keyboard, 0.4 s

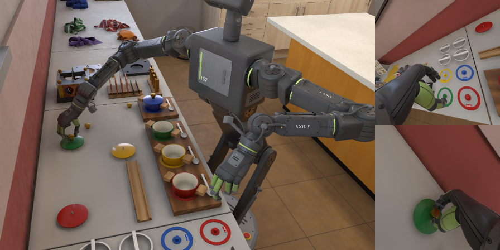R -481 891 1197, -3 100 7, -83 2 -56, 20, tips 16 29 124, 23 64 125, 6 62 125, -10 43 56, -22 42 51. L 141 706 706, 1 100 0, 73 0 68, 52, tips 15 -13 124, 24 -81 126, 6 -80 125, -10 -40 66, -22 -39 60. Base. Camera 936, 2 56 83, 100 -4 0

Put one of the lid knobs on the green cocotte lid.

R> r1 s4 k5 e47 x15 thumb 1 1 -1 index 1 1 0 L> w1
